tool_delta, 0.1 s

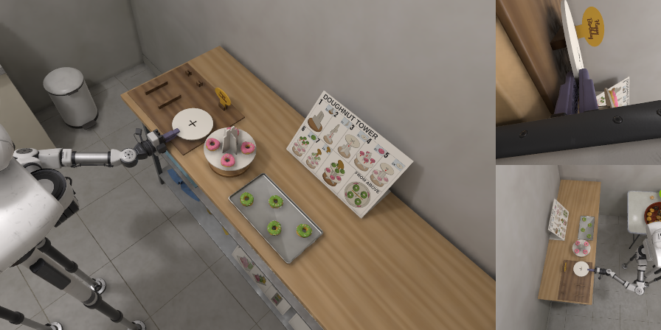R -235 1215 944, 78 0 62, 0 -100 0, 5. Base. Camera 1247, 5 84 54, 100 -6 0

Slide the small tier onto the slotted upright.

R500510499500500500496 B500500500
